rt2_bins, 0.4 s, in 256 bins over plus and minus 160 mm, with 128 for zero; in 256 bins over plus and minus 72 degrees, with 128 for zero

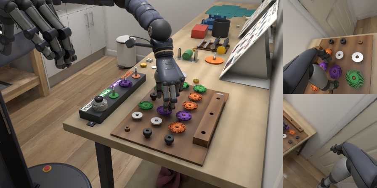R 440 -278 331, 0 0 -100, 100 0 0, 96, tips 15 -12 123, 21 106 124, 4 106 125, -13 107 122, -28 104 102. L 591 60 56, -2 -2 -100, -53 85 0, 63, tips 15 -8 125, 23 -87 125, 7 -86 125, -10 -40 66, -21 -39 60. Base. Camera 703 -587 472, -24 83 -51, 96 27 -1

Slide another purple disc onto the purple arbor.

0 128 128 128 128 128 128 0 128 128 128 128 128 128 128 128 128 128 128 128 128 128 128 131 126 123 129 127 124 85 128 128 128 128 128 128 128 128 128 128 128 128 127 128 128 128 128 128
